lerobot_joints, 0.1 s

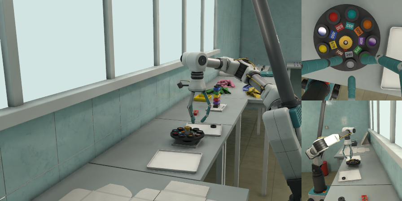R joints 136 43 -93 104 -67 100 -18, 516 -115 934, 0 1 -100, -16 -99 -1, 40, tips 0 -27 199, 23 13 199, -22 13 199. Torso joints 130. Base. Camera -80 1295 1361, 51 -84 -21, -86 -51 -2
{"j1.pos": 136.3, "j2.pos": 42.8, "j3.pos": -93.1, "j4.pos": 104.3, "j5.pos": -66.6, "j6.pos": 99.8, "j7.pos": -18.0, "grip.pos": 23, "thumb_x.pos": 0.0, "thumb_y.pos": -27.0, "thumb_z.pos": 199.4, "index_x.pos": 22.7, "index_y.pos": 12.8, "index_z.pos": 199.2, "middle_x.pos": -22.3, "middle_y.pos": 12.8, "middle_z.pos": 199.5, "t1.pos": 129.5, "forward.pos": 0.0, "left.pos": 0.0, "turn_left.pos": 0.0}

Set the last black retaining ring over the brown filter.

{"j1.pos": 138.8, "j2.pos": 51.4, "j3.pos": -96.7, "j4.pos": 105.7, "j5.pos": -67.6, "j6.pos": 101.0, "j7.pos": -9.0, "grip.pos": 24, "thumb_x.pos": 0.0, "thumb_y.pos": -27.7, "thumb_z.pos": 199.4, "index_x.pos": 23.8, "index_y.pos": 13.5, "index_z.pos": 199.3, "middle_x.pos": -23.6, "middle_y.pos": 13.3, "middle_z.pos": 199.6, "t1.pos": 128.3, "forward.pos": -0.2, "left.pos": 0.1, "turn_left.pos": 0.0}
